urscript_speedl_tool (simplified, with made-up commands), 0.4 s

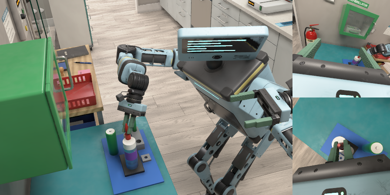R -135 824 966, -28 82 -50, -87 1 50, 14. L 243 556 714, -99 7 -11, -11 -4 99, 110. Base. Camera 1039, -4 57 82, 100 7 0

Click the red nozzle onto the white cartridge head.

right: speedl(in_tool([0.005, 0.000, -0.008, 0.00, -0.01, 0.00]), a=5)
right: rq_move(174)
left: speedl(in_tool([0.000, 0.000, 0.000, 0.00, 0.00, 0.00]), a=5)
left: rq_move(0)
set_base([0.000, 0.000, 0.000])
